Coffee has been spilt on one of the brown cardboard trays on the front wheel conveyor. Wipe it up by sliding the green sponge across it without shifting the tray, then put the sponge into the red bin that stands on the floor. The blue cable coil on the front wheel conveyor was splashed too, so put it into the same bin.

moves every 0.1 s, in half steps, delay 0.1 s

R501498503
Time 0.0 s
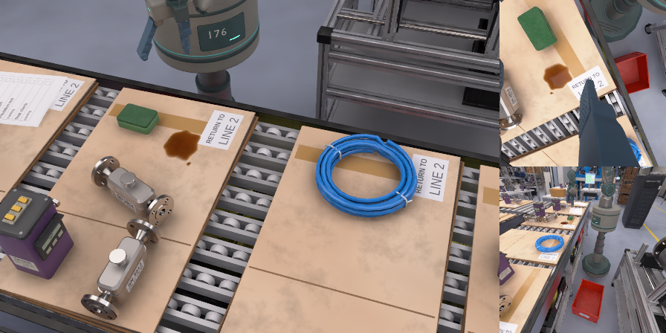C549 R447707524500600500591500542090e451572587

hold
R501496503
hold
Re501508507
hold
Re501514512
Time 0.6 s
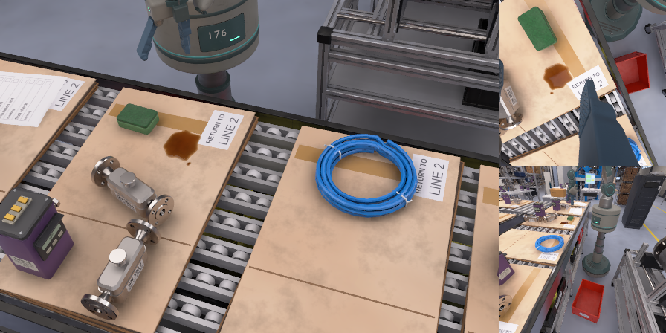C549 R447707524500600500591500542090e451572588

Re501514512
Re501516514
Re501516514
Re500520516
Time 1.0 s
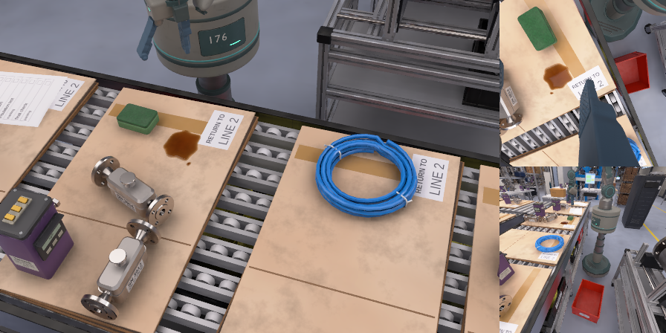C549 R447707524500600500591500542090e451576592

Re502522517
Re501522519
Re501524519
Re500528521
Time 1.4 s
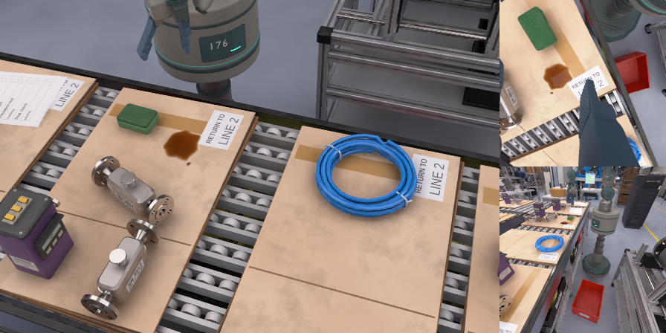C549 R447707524500600500591500542090e451580596

Re501530523
Re501532523
Re502534522
Re502536522
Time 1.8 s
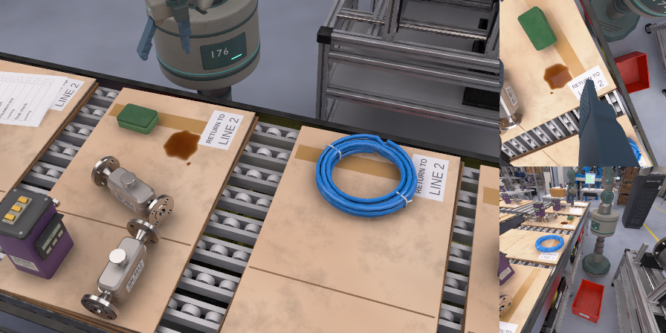C549 R447707524500600500591500542090e451585600

Re502538522
Re502538522
Re500538521
Re501538519
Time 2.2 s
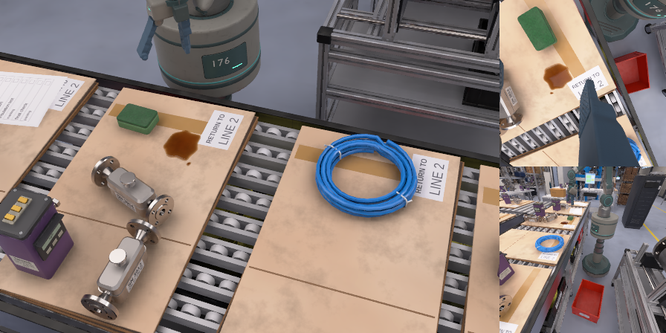C549 R447707524499600500591500542090e451595606

Re501540519
Re500542516
Re500542516
Re501542514
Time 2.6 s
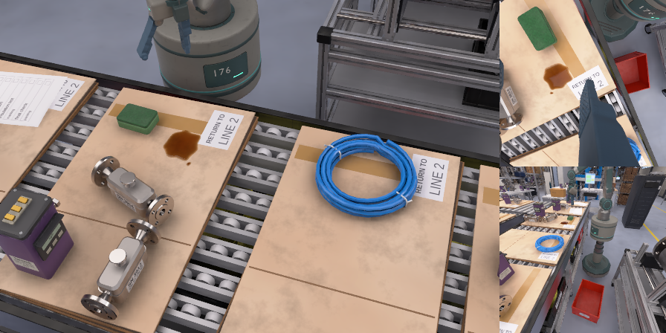C549 R447707524499600500591500542090e452604611

Re501542514
R502498501e500542513
Re501542512
R501498503e501542512
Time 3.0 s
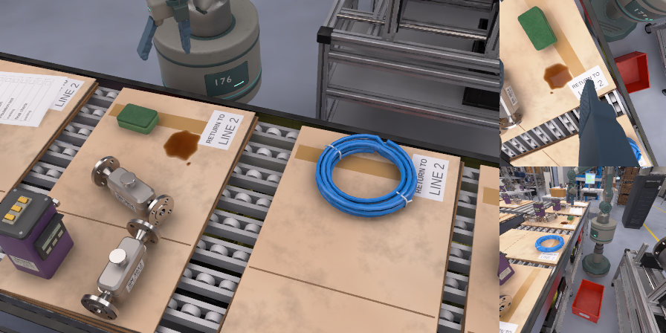C549 R447707524499600500591501542090e452613614

Re501542510
Re500542509
Re501542507
Re501542507
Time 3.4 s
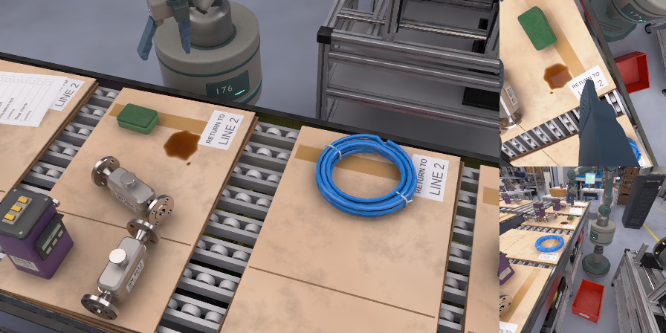C549 R447707524499600500591501542090e452622617

Re500542504
Re500542504
Re501542503
Re501542503
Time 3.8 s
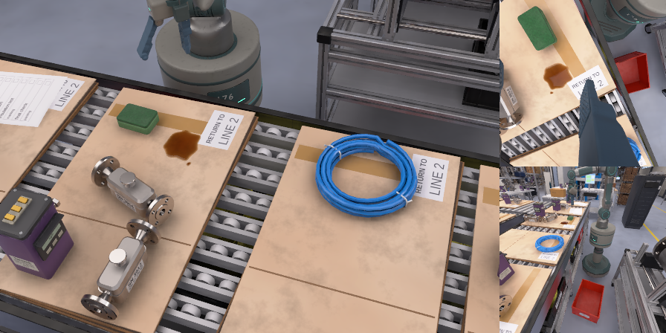C549 R447707524499600500591501542090e452631618

Re499542502
Re500542500
Re500542500
R501500503e501542498
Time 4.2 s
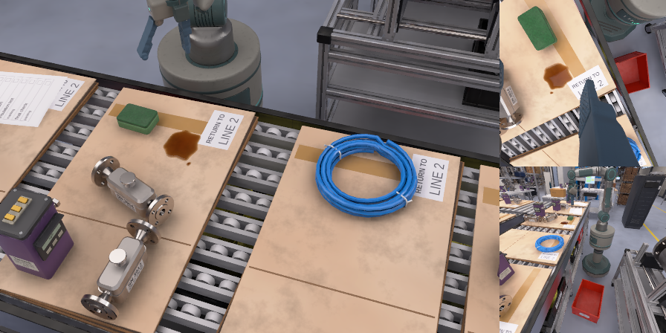C549 R447707524499600500591501542090e452640619

Re499542497
Re499538497
Re500532496
Re500526496
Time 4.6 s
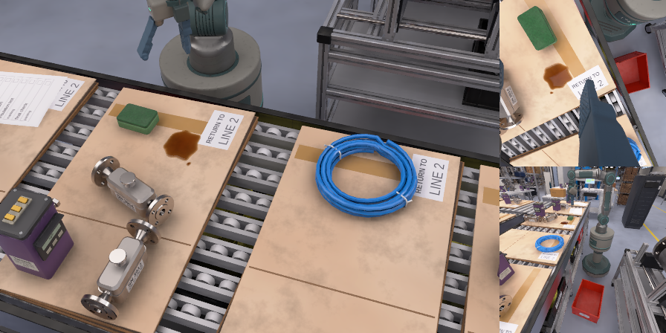C549 R447707524499600500591501542090e452646619

Re500524496
R501500503500498500500e500522496
Re500520496
Re500518496
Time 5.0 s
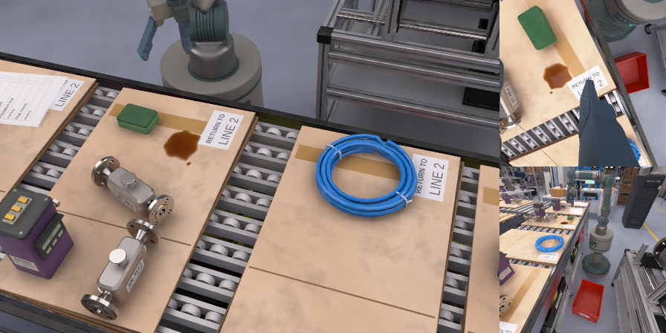C549 R447707524499600500591501542090e452652618

hold
Re499512497
hold
hold
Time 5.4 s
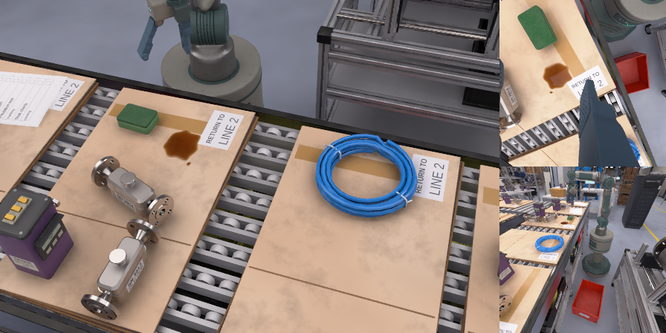C549 R447707524499600500591500542090e452655618

hold
hold
hold
R496502503501498498500
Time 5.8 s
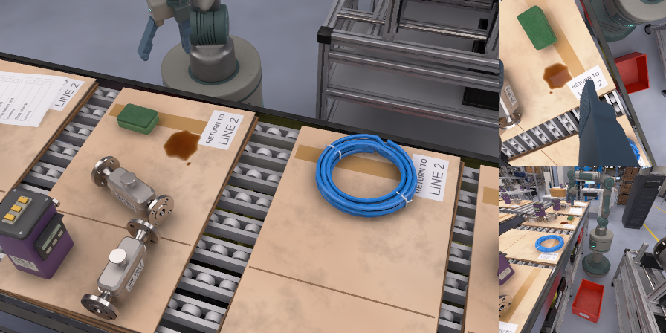C549 R447707524499600500591500542090e452655618

R492506502502496496500
R486514504504492493500
R480520503503488490500
R473526504503484486500
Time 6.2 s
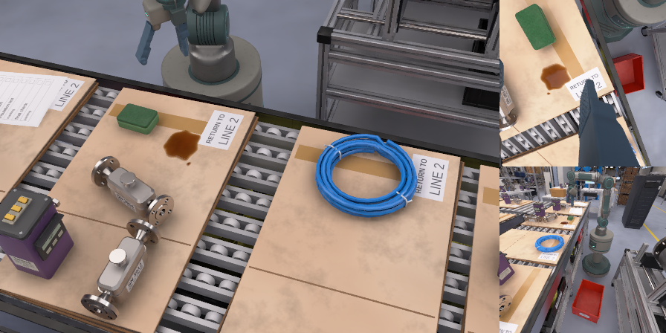C549 R445710524504600502588495547090e452655616

R467532507504482484500
R461536509502478480500
R457540509499476477500
R454540509495476475500
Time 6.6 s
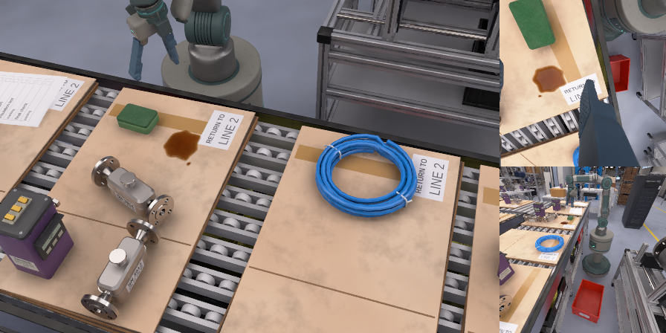C549 R437718525519598506577482561090e450655613

R454538509494478474500
R455534512490480476500
R455534512486480476500
R454530514481480476500
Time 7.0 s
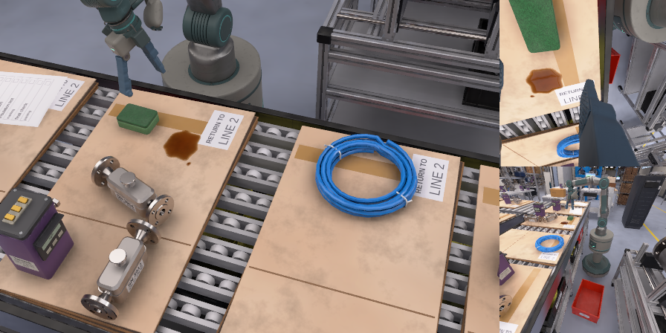C549 R427726527536593503562473574090e446656609

R454530514480482478500
R454528514477486479500
R454526514474488481500
R453522516472488485500
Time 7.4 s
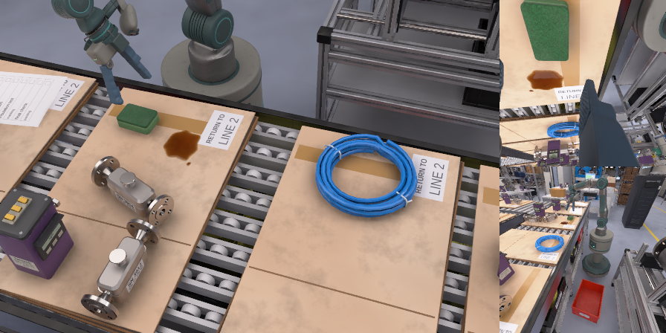C549 R417733530552585493549477584090e440656607

R453520516471490487500
R456518515473492488500
R460516515473496490500
R468510512478498495500
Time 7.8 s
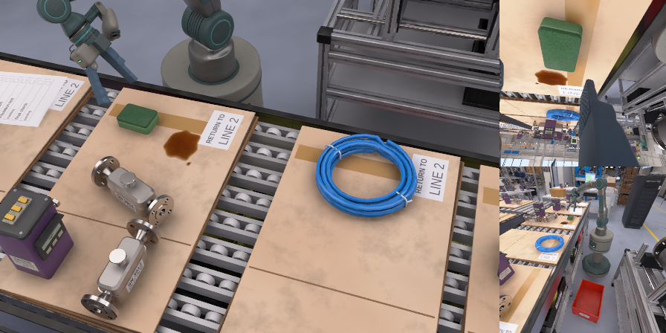C549 R407737532561577479542491590090e435657606

R477506513481498497500
R485504508488498498500
R490502506494500499500
R495500504497500501500
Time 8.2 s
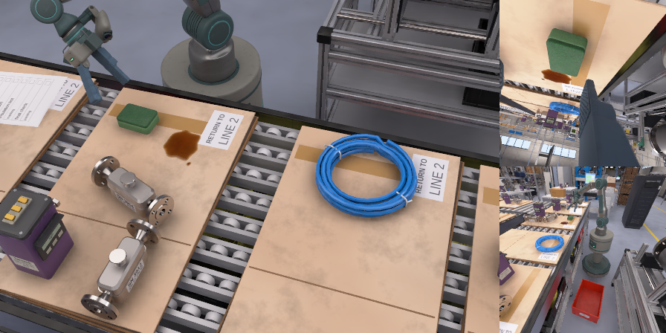C549 R403738534562573473541499591090e433658606

hold
hold
hold
hold
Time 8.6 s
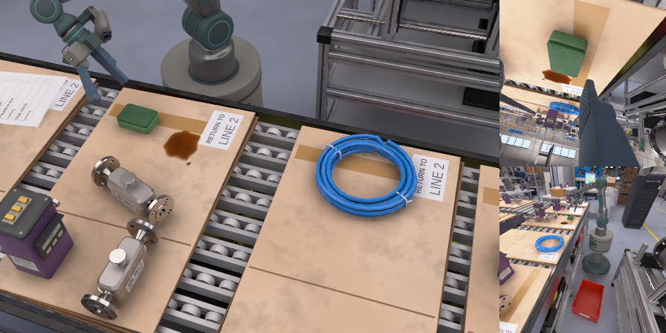C549 R403739534562573472541500591090e433658606

R503498504
R502496505
hold
hold
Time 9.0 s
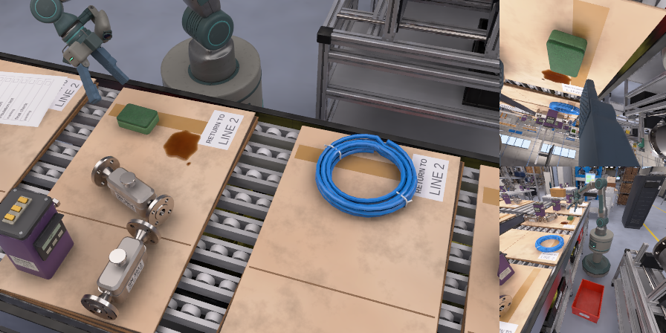C549 R403738534562573472541500591090e433658607

hold
R510506499
R522518494
R536534488500498500500
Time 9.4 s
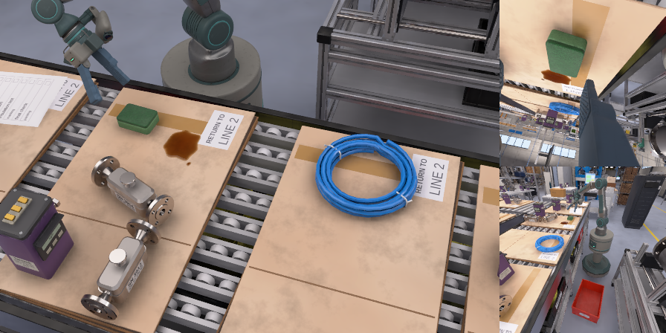C549 R405740533562573472541500591090e433658606

R547546484
R550552484
R544550485
R533540486
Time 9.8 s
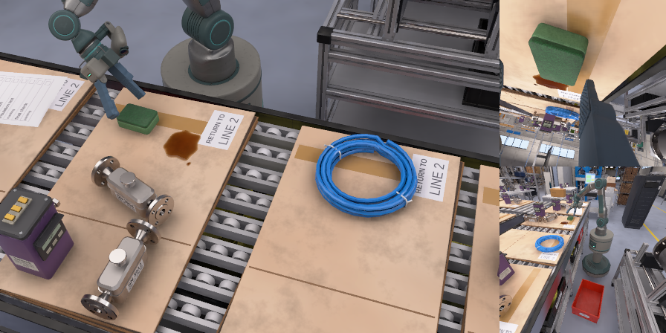C549 R415751529563573473540500592090e434658604

R521532486
R510520490
R504510493
R501502498
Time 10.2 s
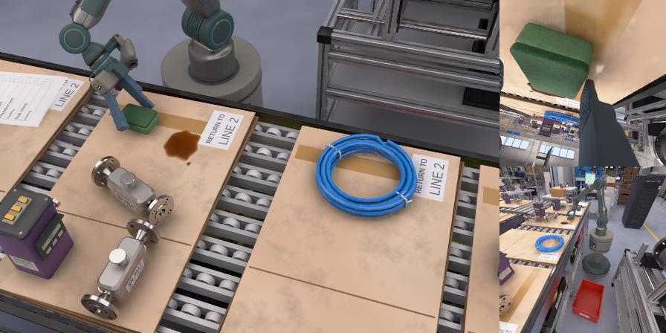C549 R417757527563573473540500592090e433659602

hold
hold
R501498503500500500460
R501498503500500500460
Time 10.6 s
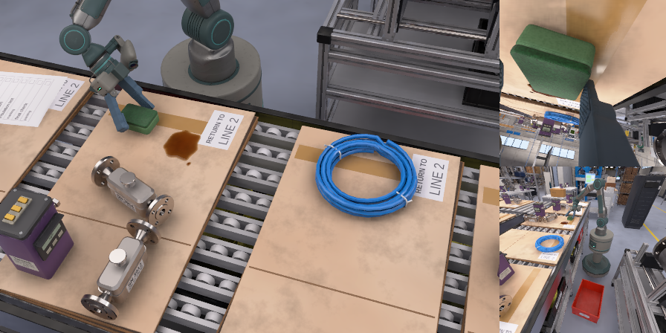C549 R417757526563573473540500592090e433659601

R501498503500500500460
R501496503500500500460
R501496503500500500479
hold
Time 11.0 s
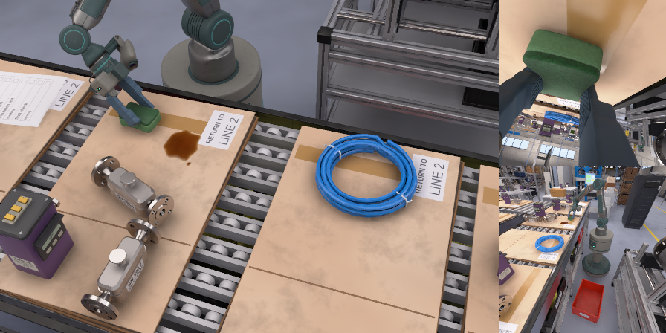C549 R417756526563573473540500592047e433659601

hold
hold
hold
hold
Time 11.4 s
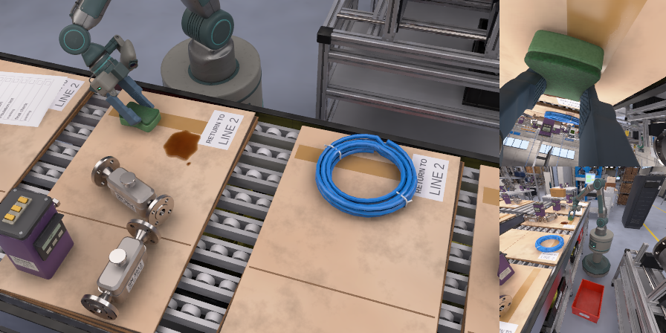C549 R417757526563573473540500592047e433659602

R504490500
R506480497
R509470491500504500500
R509466487498510499500
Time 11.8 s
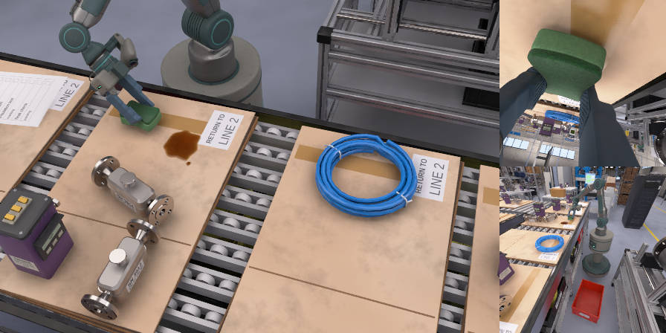C549 R418753525562573472541500591047e434658603

R511468483498518499500
R512474482500526500500
R512486482500532500500
R510494481500536500500
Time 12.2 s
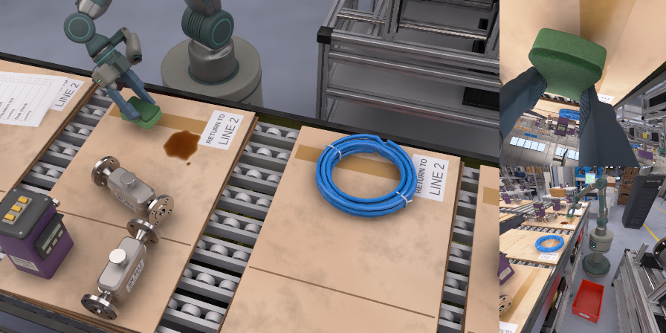C549 R421749521556573462556500583047e440656608

R508498481500538500500
R508498481500538500500
R507498483497538501500
R509498482497538501500
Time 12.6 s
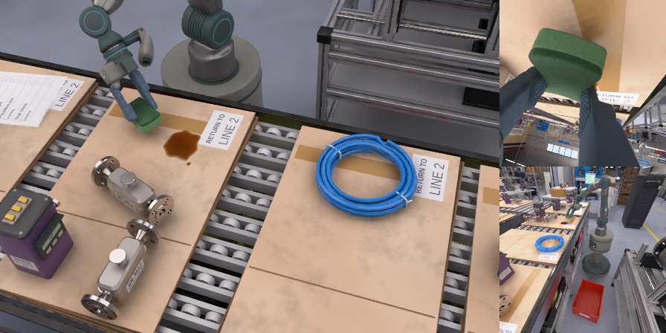C549 R422749516544573448577500564047e446655614

R509498484500538500500
R509498484500538500500
R507498483500538500500
R508498486500538500500
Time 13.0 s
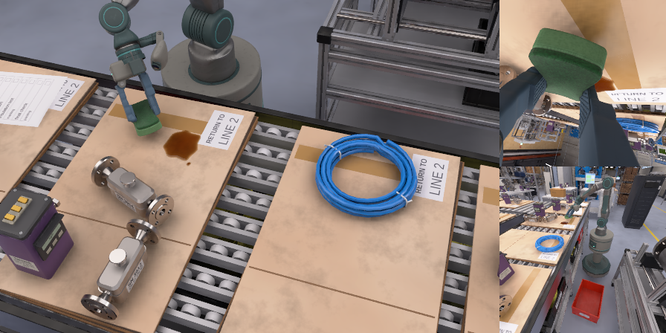C549 R423749512530573439590500543047e450655619

R508500486502536501500
R507500488501536503500
R505498487499536502500
R506498489498534499500
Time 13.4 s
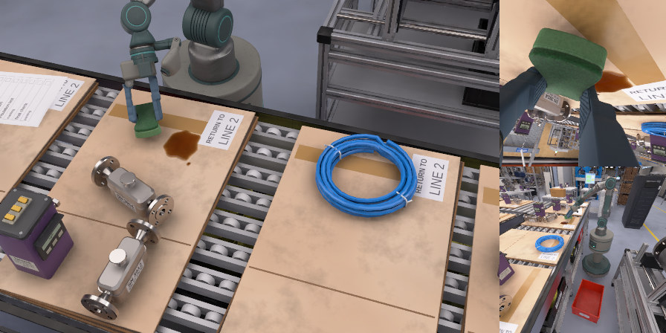C549 R425749508509574433599500514047e454655626

R506498489500528500500
R505496491500524500500
R504496493499522502500
R505496496497518501500
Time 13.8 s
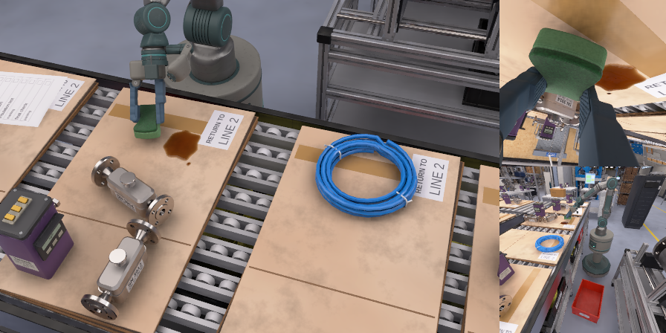C549 R426750506496574433600501495047e454655628

R505496496498514499500
R504496497498512499500
R504498497500512500500
R504498497500510500500
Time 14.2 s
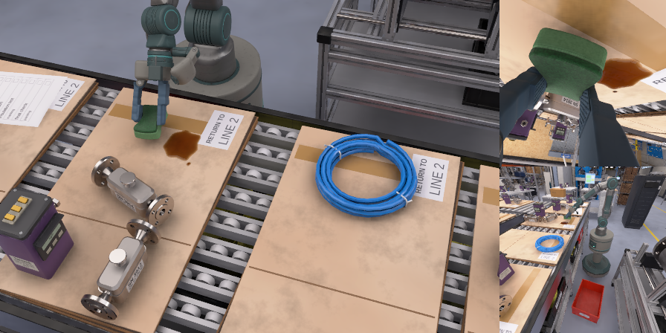C549 R427749505490573433599500485047e454655628

R502498496500508500500
R501496498498508499500
R503496499498506499500
hold
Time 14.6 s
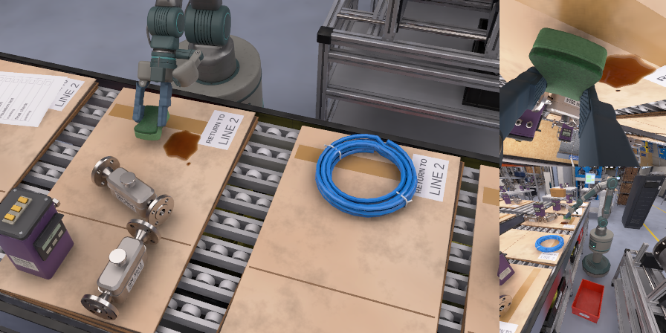C549 R427749504486573433598500480047e453655628

hold
hold
R502504501
R505512498
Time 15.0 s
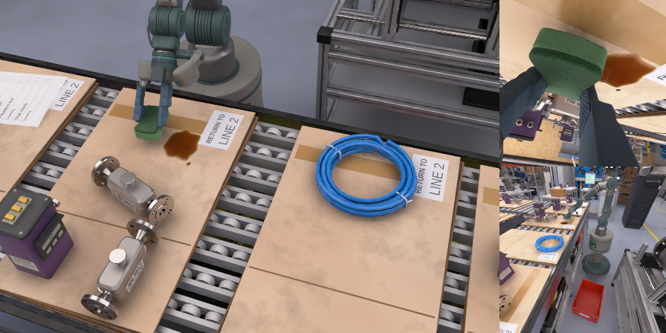C549 R427750503486573433598500480047e453655627

R510524494500498500500
R517532493500496500500
R527530492500492500500
R538520493500490500500
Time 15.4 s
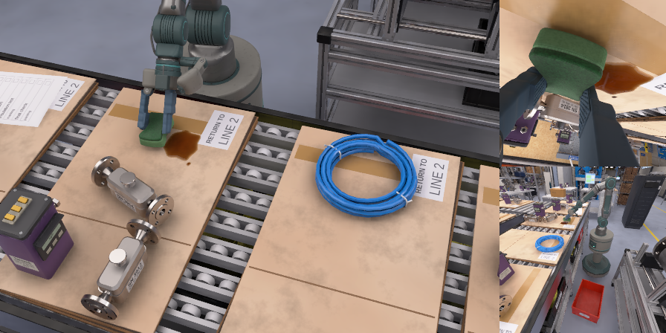C549 R431756501488573433598500483047e452655622

R548508496500488500500
R556504496500488500500
R562502495501486498500
R565500497499486497500
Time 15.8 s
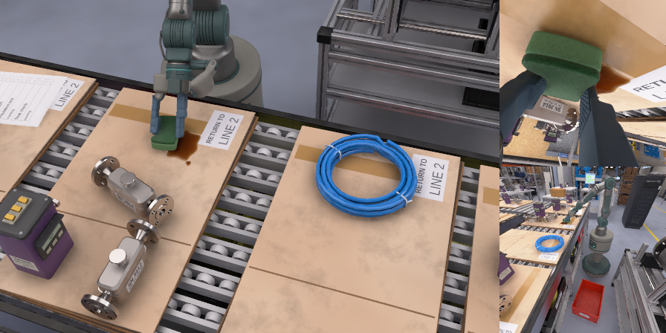C549 R440757500493573432600501491047e452655621

R566500499499486497500
R565500501501486498500
R564500503501486498500
R566500504499486497500
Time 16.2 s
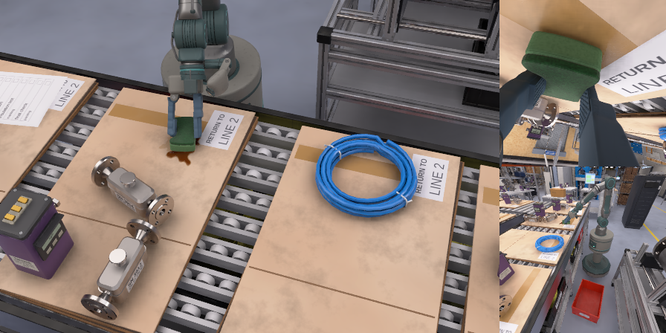C549 R452757499500573432600501501047e452655621

R564500503499488497500
R559500500501488498500
R547500489501492498500
R532498474501494498500
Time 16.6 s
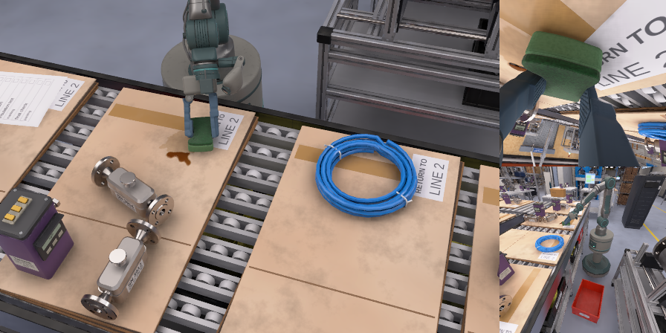C549 R462757498505573432600501509047e452655619

R520498459
R510500451499500497500
R502500451498502499500
R492500455500504500500
